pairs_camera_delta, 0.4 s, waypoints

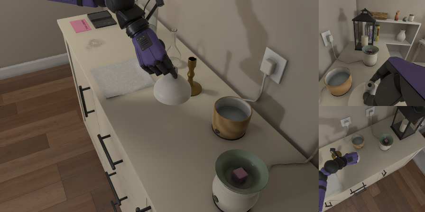R 37 -98 814, 53 56 64, 17 67 -72, 4, tips 15 29 121, 15 64 122, 7 31 73, -8 28 66, -17 31 57. Camera 670, 1 -74 -67

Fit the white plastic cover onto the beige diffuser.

position x=+98 y=+12 z=-14 rotation rx=-0.1 ry=+0.0 rz=+0.0 grip=-4 thumb thumb_x=+2 thumb_y=+18 thumb_z=-7 index index_x=+3 index_y=-19 index_z=-5 middle middle_x=+0 middle_y=+1 middle_z=-2 ring ring_x=+0 ring_y=+1 ring_z=-2 little little_x=+0 little_y=+0 little_z=+0
